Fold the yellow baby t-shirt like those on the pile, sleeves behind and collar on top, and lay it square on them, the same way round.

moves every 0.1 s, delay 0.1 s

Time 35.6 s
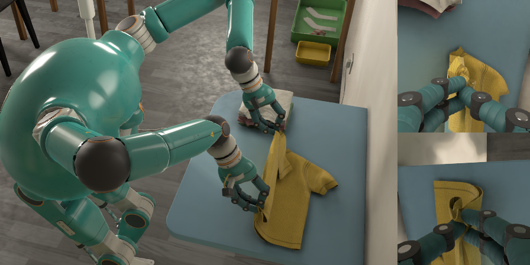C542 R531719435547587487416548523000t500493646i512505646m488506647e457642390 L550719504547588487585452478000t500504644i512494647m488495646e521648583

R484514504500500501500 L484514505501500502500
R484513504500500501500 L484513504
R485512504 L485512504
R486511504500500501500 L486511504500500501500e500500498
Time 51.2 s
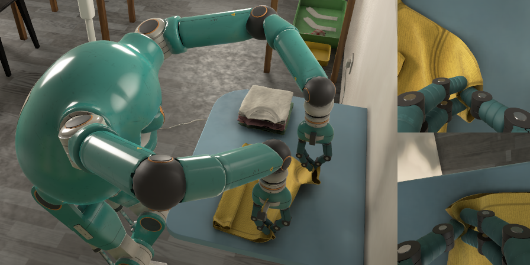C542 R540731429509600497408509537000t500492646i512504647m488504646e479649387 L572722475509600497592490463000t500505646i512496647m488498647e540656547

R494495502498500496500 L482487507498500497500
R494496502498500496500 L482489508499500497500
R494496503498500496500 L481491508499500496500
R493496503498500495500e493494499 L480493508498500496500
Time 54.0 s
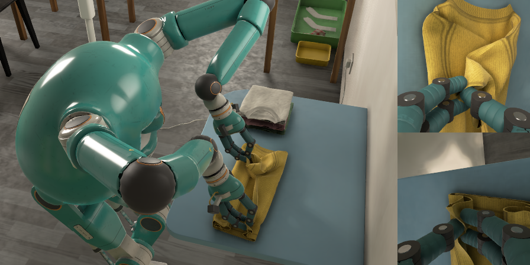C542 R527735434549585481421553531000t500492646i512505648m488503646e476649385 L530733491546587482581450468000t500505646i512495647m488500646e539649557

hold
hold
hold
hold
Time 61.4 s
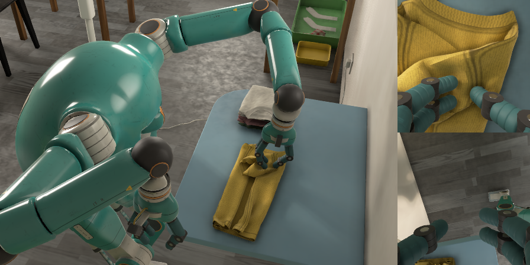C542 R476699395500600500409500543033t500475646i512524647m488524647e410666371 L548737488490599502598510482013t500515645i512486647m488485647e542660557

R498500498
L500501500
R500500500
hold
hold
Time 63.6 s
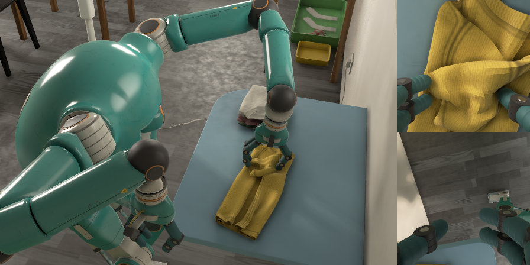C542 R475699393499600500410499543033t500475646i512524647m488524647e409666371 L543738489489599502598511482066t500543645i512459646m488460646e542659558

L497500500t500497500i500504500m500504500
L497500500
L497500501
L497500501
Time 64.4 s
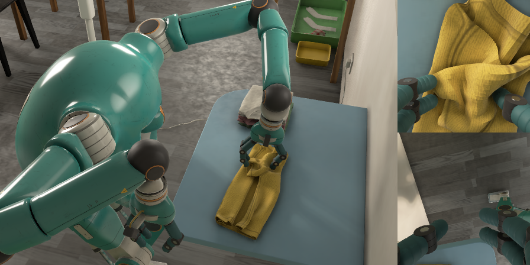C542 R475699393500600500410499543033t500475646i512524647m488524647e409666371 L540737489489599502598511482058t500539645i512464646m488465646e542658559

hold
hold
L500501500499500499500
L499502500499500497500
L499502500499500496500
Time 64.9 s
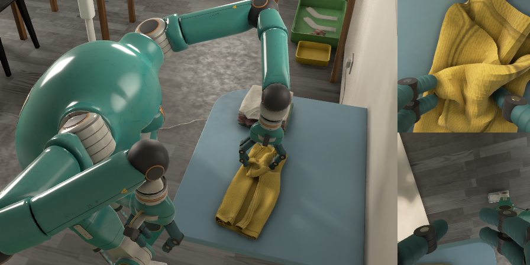C542 R475699393499600500410499543033t500475646i512524647m488524647e409666371 L540738489490599502598510482058t500539645i512464646m488465646e542658559

L500502500499500496500
L500502500499500496500
L500502500500500496500
L499502500500500496500
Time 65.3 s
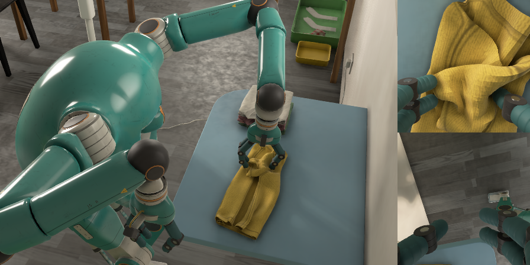C542 R475699393499600500410499543033t500475646i512524647m488524647e409666371 L540739489497600500598503482057t500539645i512464646m488465646e542657559

L499502500499500497500
L500502500499500498500
hold
hold
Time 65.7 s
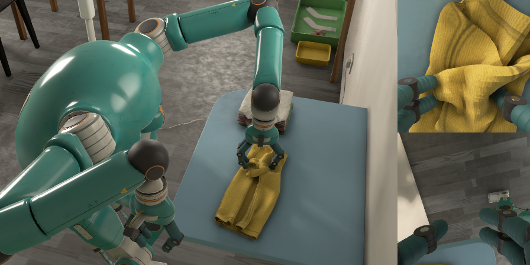C542 R475699394500600500410499543033t500475646i512524647m488524647e409666371 L540739489501600500598499482057t500539645i512464646m488465646e541656559

hold
Lt500505500i500485500m500486500
hold
hold
Li500495500
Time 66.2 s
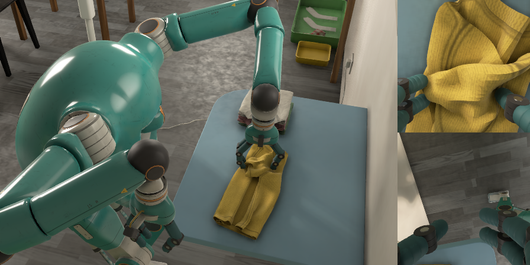C542 R475699393499600500410499543033t500475646i512524647m488524647e409666371 L540739489501600500598499482073t500543645i512451646m488453647e541656559

hold
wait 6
Lt500510500i500492500m500492500
hold
Li500493500
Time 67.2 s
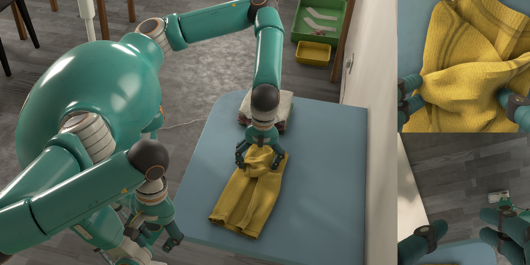C542 R475699393499600500410499543033t500475646i512524647m488524647e409666371 L540739489501600500598499482083t500548645i512446647m488449647e541656559

hold
hold
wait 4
L500497500
L500493500
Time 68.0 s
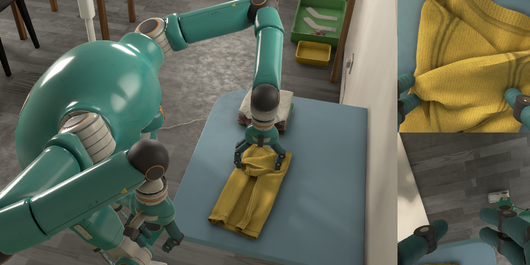C542 R475699393499600500410499543033t500475646i512524647m488524647e409666371 L540739489501600500598499482092t500553645i512441647m488445647e541656559

L500490500
L500489500
L500487500501500501500
L501486500
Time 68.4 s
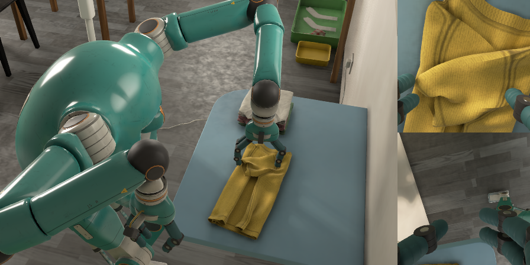C542 R475699393499600500410499543033t500475646i512524647m488524647e409666371 L540735489501600500598499482093t500553645i512441647m488444646e541654560

L501484499500503500500
L501483499500507500500
L501481497500509500500
L501479496500509500500
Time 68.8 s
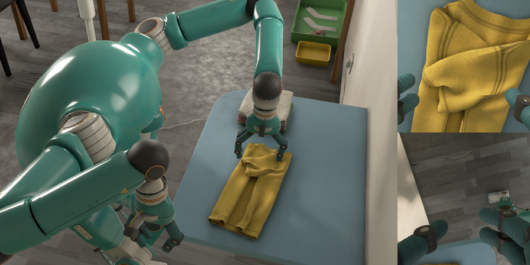C542 R475699393499600500410499543033t500475646i512524647m488524647e409666371 L540728489500600500597500475093t500553645i512441647m488444646e540651560

L501477495500508500500
L502476495500508500500e495489497
L502474494500509500500
L501475495500508500500
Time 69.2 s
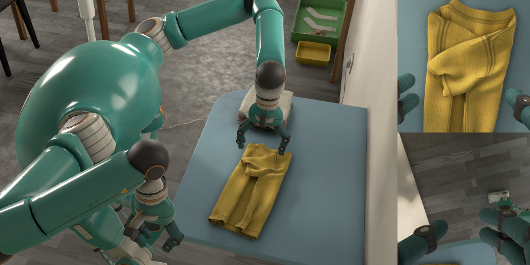C542 R475699393499600500410499543033t500475646i512524647m488524647e409666371 L541719487500600500594500465093t500553645i512441647m488444646e538648560

L501483496500505500500
hold
hold
hold
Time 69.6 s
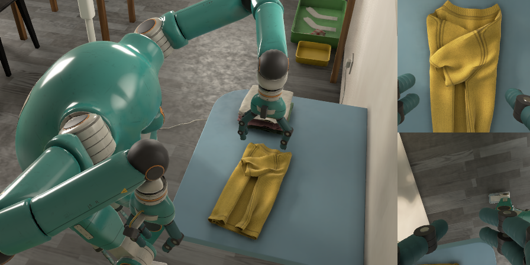C542 R475699393500600500410499543033t500475646i512524647m488524647e409667371 L541712486500600500590500457093t500553645i512441647m488444646e537646559

B500502496
B499508484
B499515467
B499523452
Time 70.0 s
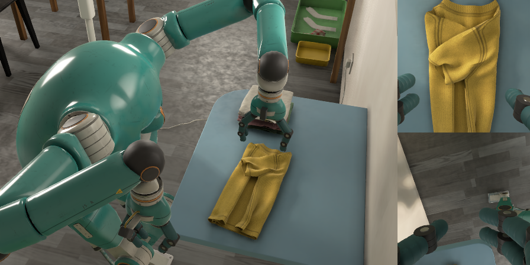C542 R470700394499600500412499547033t500475646i512524647m488524647e403667375 L540712483500600500588500453093t500553645i512441647m488444646e540646557

B499528441
B499531435
B499531435
B499528440
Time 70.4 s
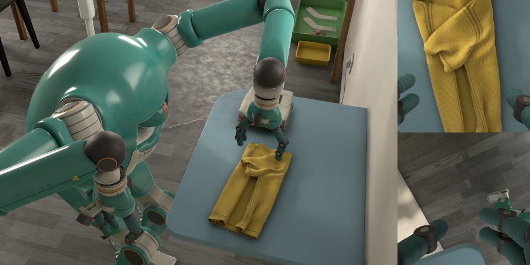C542 R451699401500600500422500562033t500475646i512524647m488524647e382667394 L537712475500600500578500438093t500553645i512441647m488444646e550646547

B499523450
B499517465
B500509482
hold
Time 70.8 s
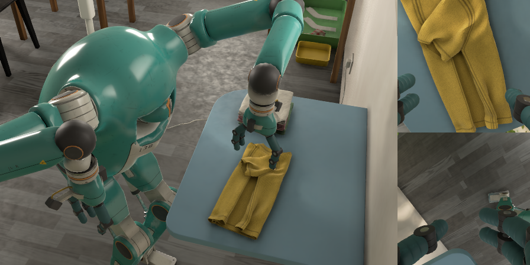C542 R441699407500600500429500571033t500475646i512524647m488524647e372667407 L535712471500600500571500429093t500553645i512441647m488444646e555646541

hold
hold
hold
hold
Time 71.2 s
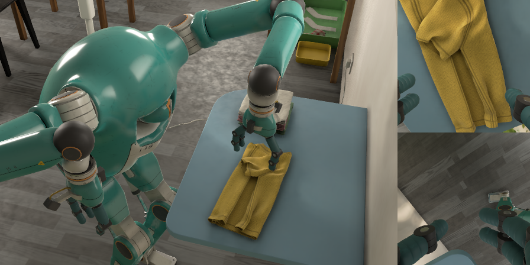C542 R441699406500600500429499571033t500475646i512524647m488524647e371667407 L534712470500600500571500429093t500553645i512441647m488444646e556646541

hold
hold
hold
R501500500500501500500
R505500499499503500500
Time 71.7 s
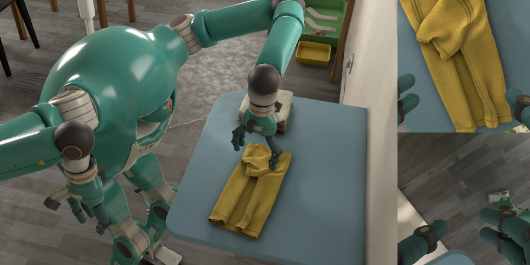C542 R441699406500600500430499571033t500475646i512524647m488524647e371667407 L535712470500600500571500429093t500553645i512441647m488444646e556646541

R509500498498506500500
R514500498496509500500
R518501498495511500500
R523502499495513500500
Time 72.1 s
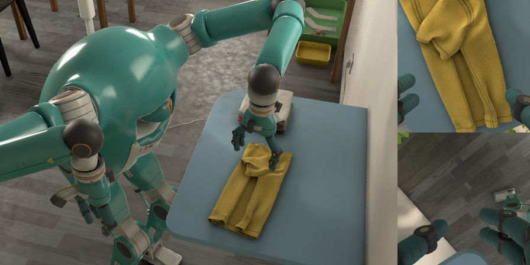C542 R447699405499600495439503579033t500475646i512524647m488524647e376663405 L535712470500600500571500429093t500553645i512441647m488444646e556646541

R527503499495515499500
R531504500494517498500
R534506503494518496500
R537508506495519495500
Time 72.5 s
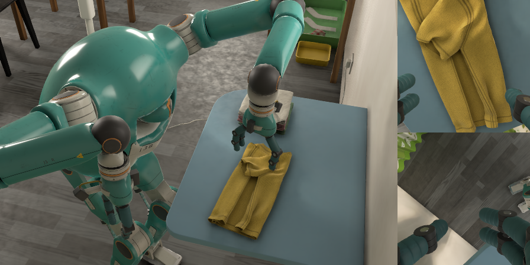C542 R460701405500599487460512591033t500475646i512524647m488524647e388658399 L535712470500600500571500429093t500553645i512441647m488444646e556646541

R540510509496519494500
R541512512497519493500
R541514516498519492500e541498490
R540516520499519492500e542503490
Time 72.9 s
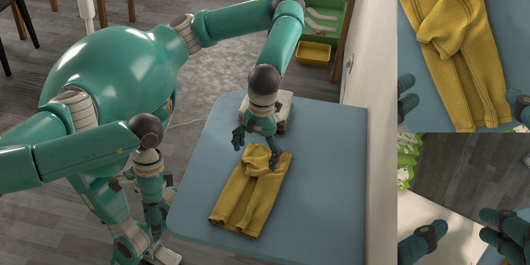C542 R478706411505598482489518598033t500475646i512524647m488524647e405655395 L535712470500600500571500429093t500553645i512441647m488444646e556646541

R539518523501519492500
R536517525503518491500
R533517527504516492500
R529517528505514493500
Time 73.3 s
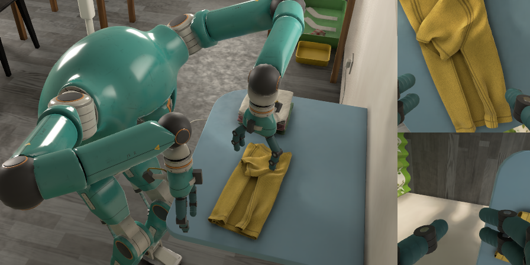C542 R492713420511598483514515598033t500475646i512524647m488524647e419656393 L535712470500600500571500429093t500553645i512441647m488444646e556646541

R525516527506513493500e530512499
R521514525506512494500
R516512523505510495500
R513509519504507496500
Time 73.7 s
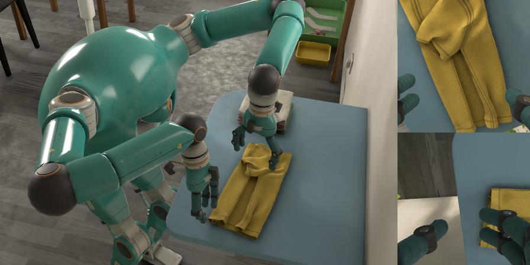C542 R503720433517598489535505594033t500475646i512524647m488524647e434660393 L535712470500600500571500429093t500553645i512441647m488444646e556646541

R509507514504505498500
R505504509503504499500
R502501504
hold
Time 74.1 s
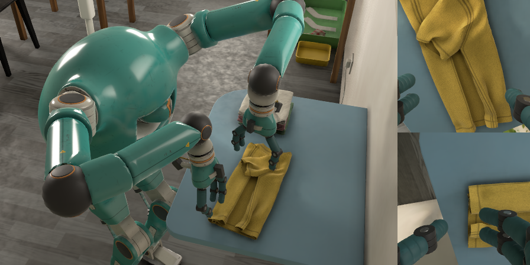C542 R506722437519598492540500591033t500475646i512524647m488524647e438662393 L535712470500600500571500429093t500553645i512441647m488444646e556646541

R500500500
hold
Lt500496500i500502500m500502500
L503500495500504500500t500487500i500510500m500510500
L508501487500510501500i500512500m500512500
R500500500501500500500 L510502482500514501500t500494500i500512500m500512500
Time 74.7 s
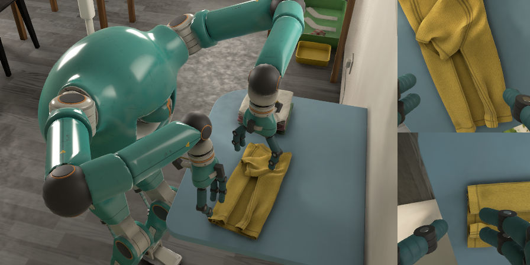C542 R506722437519598492540500592033t500475646i512524647m488524647e438662393 L536712469500600500568500426080t500545645i512447647m488450646e556647539

R500501500 L509502481500515501500i500512500m500512500
R500501500501500500500 L507502482500515501500t500499500i500512500m500512500
R500501501 L506502482500515501500t500497500i500512500m500512500
R501501501501500500500 L505503483500515501500t500491500i500512500m500512500
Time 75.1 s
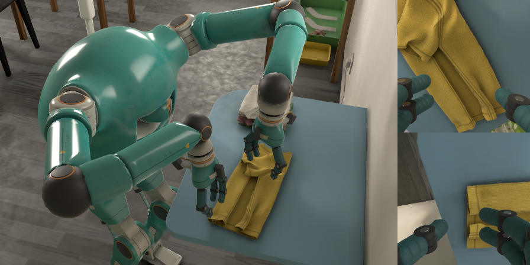C542 R506722437519598493540499592033t500475646i512524647m488524647e438662393 L539713461497600501549502413062t500542645i512461647m488464646e555651532

L504504483500515501500t500488500i500512500m500511500
R501501501501499500500 L502504483500514501500t500488500i500510500m500505500
R500502501 L501504483500514501500t500493500i500505500m500504500
R500502501501500500500 L499504483500515501500t500495500i500503500
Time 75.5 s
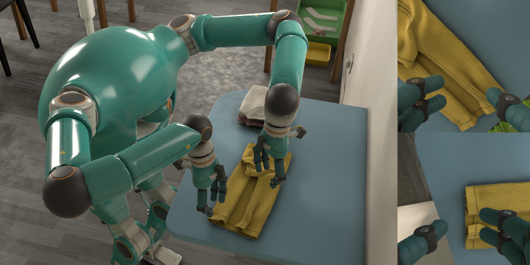C542 R506723438519598494539498592033t500475646i512524647m488524647e438662393 L541714454496600502529503404038t500529645i512474647m488475647e552655525

R500502501 L498505483500515501500m500502500
R501502501502500500500 L496505483501514501500t500499500
R501502501503500500500 L493506482502514501500t500498500i500502500m500502500
R502502501503500500500 L490507481502514500500t500499500i500501500m500499500
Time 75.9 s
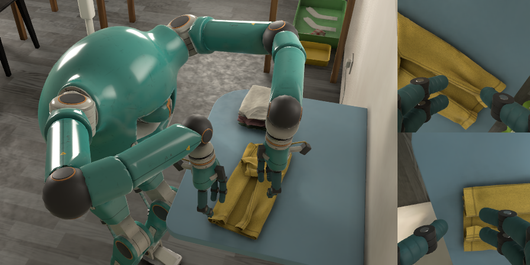C542 R506723438519598496540496592033t500475646i512524647m488524647e438663393 L540716447494600504510504401033t500526645i512476647m488477646e549658519

R502502501502500500500 L488508480502514500500t500499500m500499500
R502503502502500500500 L487509480501514501500m500499500
R502504502503500500500 L486510480501514501500
R502504502503500501500 L487511482502514500500
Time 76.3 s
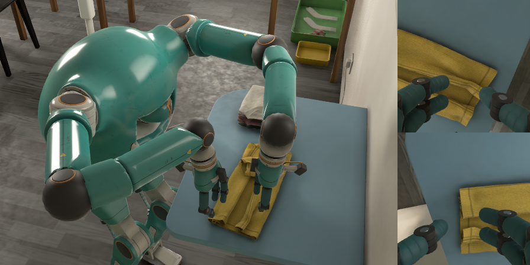C542 R507724439519598499540493592033t500475646i512524647m488524647e438664393 L535719439494600508489507401031t500525645i512477646m488476647e541662508

R502504502503500501500 L487511484502514500500
R502504501503500500500 L490511489502514500500
R502504500503500500500 L492511493502513500500
R502505500 L495510496501509500500
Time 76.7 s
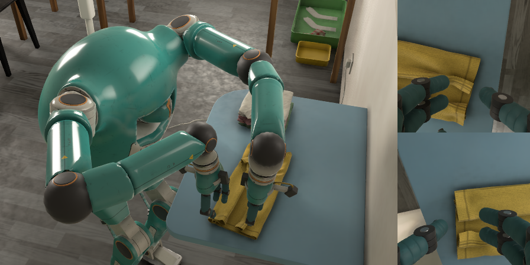C542 R508726440518598504540489591033t500475646i512524647m488524647e438665392 L530724432495599512468510406031t500525645i512477646m488476647e532667499

R502506500 L497510499500504500500
R501508500 L498510500
R501508500 L499510501
R501509500 L499510500
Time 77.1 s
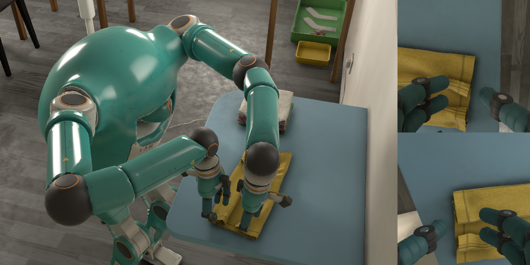C542 R509729440517598505540488591033t500475646i512524647m488524647e439667392 L528729431496599513460511409031t500525645i512477646m488476647e530670498

R501510500 L499510500
R500507499 L499508501
hold
R500500500 L500500500
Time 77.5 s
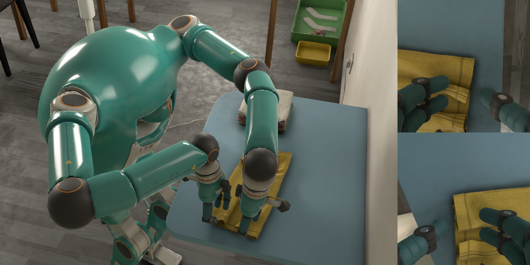C542 R509733439517598505540488591033t500475646i512524647m488524647e439669392 L528732431496599513460511409031t500525645i512477646m488476647e531672498

hold
hold
hold
R500504501 L500504501
R501508502 L501509502
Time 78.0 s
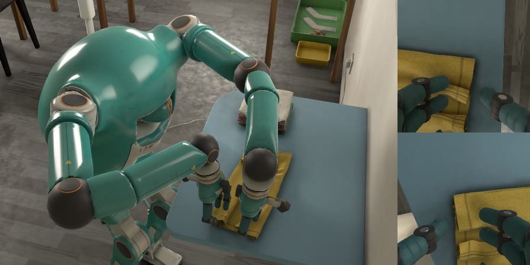C542 R509733440518598505540488591033t500475646i512524647m488524647e439669392 L528733431496599513460511409031t500525645i512477646m488476647e531672498

R501509502 L501511502
R501508501 L501509501
R500508501 L501508501
R500507501 L500508501
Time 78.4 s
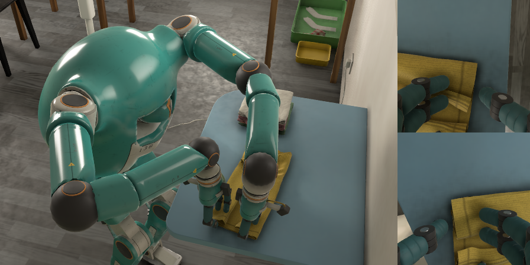C542 R510737440517598505540488591033t500475646i512524647m488524647e440671392 L528737432496599513460511409031t500525645i512477646m488476647e532674498

R500506501 L500507501
R500505500 L500505500
R500505500 L500504500
R500504500 L500504500
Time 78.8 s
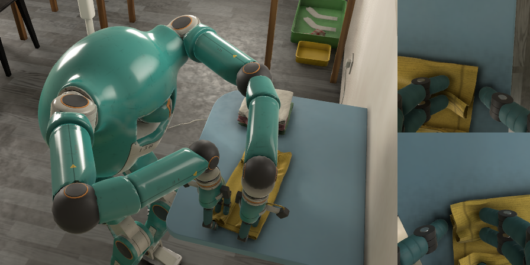C542 R510739440518598505540488591032t500475645i512524647m488524647e441672392 L528739432496599513460511409031t500525645i512477646m488476647e532675498

R500504500 L500504500
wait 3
R500504501t500504501i500494500m500495500 L501503501t500496501i500505500m500505500
R501504502 L501503502
Ri500494500m500495500 Li500505500m500505500
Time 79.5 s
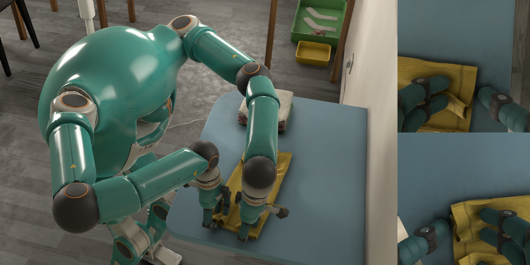C542 R510739440518598505540489591029t500476645i512522647m488522647e441672392 L528739432496599512460510409028t500523646i512478647m488478647e533675499

R501504503t500505500i500494500m500495500 L502504503t500494500i500505500m500505500
Rt500506500i500494500m500495500 Lt500494500i500505500m500505500
R501504502i500494500m500495500 Lt500494500i500505500m500505500
Rt500505500i500494500m500495500 L501503502t500494500i500505500m500505500
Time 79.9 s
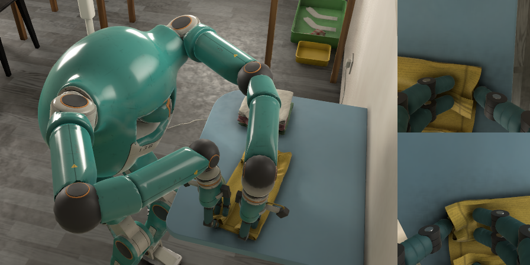C542 R510739441518598505540489591020t500480646i512517647m488517647e442672392 L529739433496599512460510409018t500518646i512483647m488483647e533675499

R500503501t500505500i500494500m500495500 L501503502t500494500i500505500m500505500
Rt500505500i500494500m500495500 Lt500494500i500505500m500505500
R500503500t500505500i500493499m500495500 Lt500494500i500505500m500505500
Rt500506500i500498499m500495500 Lt500494500i500505500m500506500
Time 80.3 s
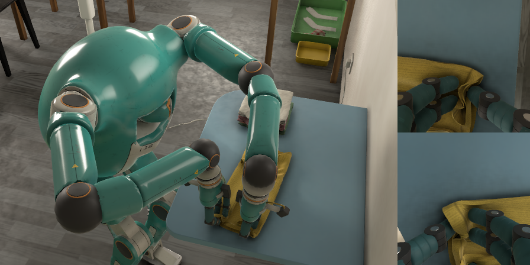C542 R510739442518598505540488591010t500485646i512512647m488511647e442672392 L529739433497599513460511409007t500512646i512487647m488488647e534675499

Rt500506500m500494500 Lt500494500i500505500m500506500
Rt500506500m500494500 Lt500493499i500501500m500507499
Rt500507499m500493499 Lt500497499m500508499
Rt500507499m500493499 Lt500491496i500506498m500508497
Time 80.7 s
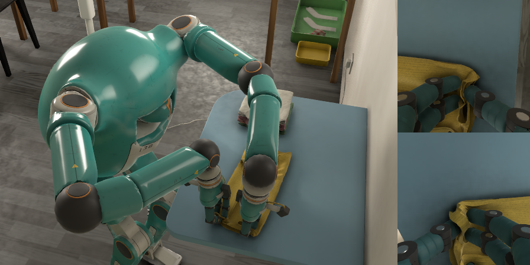C542 R510739442518598505540488591002t500491647i512511647m488507648e442672392 L529739433497599513460511409002t500508647i512488647m488491648e534675499

Rt500506497i500497499m500494497 Lt500482491i500514495m500514493
Rt500515492i500489496m500486493 Lt500474485i500520491m500520489
Rt500524486i500482492m500479489 Lt500473483i500521490m500522488
Rt500526484i500480491m500478488 Lt500474484m500521489
Ri500482492
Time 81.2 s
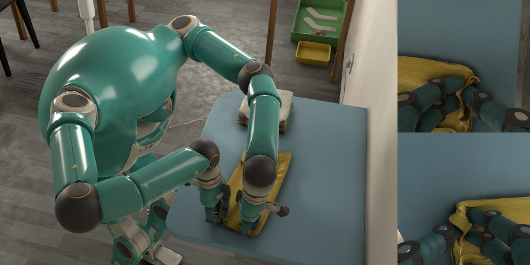C542 R510739442518598505540488591000t500493646i512509646m488506648e442672392 L529739433497599513460511409000t500506646i512492646m488492647e533675499

Rt500525485
Rm500478489 L501503500
R500502499 L501502500
R500498500499500501500 L501498501499500501500
R501492501498500501500 L502493502498500501500
R502489503497500501500 L503489503497500501500
